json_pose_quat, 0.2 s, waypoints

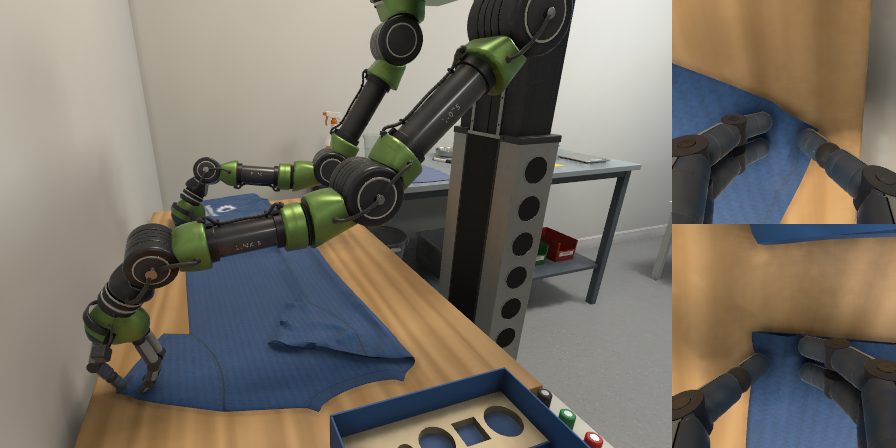R 662 -304 818, -1 0 -100, -97 -24 1, 22, tips 0 -20 145, 12 19 146, -12 19 146. L 754 219 818, -1 0 -100, 98 -20 -1, 20, tips 0 19 145, 12 -18 147, -12 -18 147. Base. Camera 593 803 1284, -30 -89 -35, -95 32 0
{"right": {"position": [0.662, -0.304, 0.818], "rotation": [0.005, 0.789, -0.614, -0.003], "gripper": 0.022, "thumb": [0.000, -0.020, 0.145], "index": [0.012, 0.019, 0.146], "middle": [-0.012, 0.019, 0.146]}, "left": {"position": [0.754, 0.219, 0.818], "rotation": [0.004, -0.775, -0.632, 0.004], "gripper": 0.020, "thumb": [0.000, 0.019, 0.145], "index": [0.012, -0.018, 0.147], "middle": [-0.012, -0.018, 0.147]}, "base": [0.000, 0.000, 0.000]}

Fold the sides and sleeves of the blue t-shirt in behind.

{"right": {"position": [0.656, -0.305, 0.815], "rotation": [0.005, 0.789, -0.615, -0.004], "gripper": 0.015, "thumb": [0.000, -0.016, 0.145], "index": [0.012, 0.016, 0.146], "middle": [-0.012, 0.015, 0.146]}, "left": {"position": [0.748, 0.220, 0.814], "rotation": [0.006, -0.775, -0.632, 0.006], "gripper": 0.010, "thumb": [0.000, 0.014, 0.145], "index": [0.012, -0.012, 0.147], "middle": [-0.012, -0.012, 0.147]}}
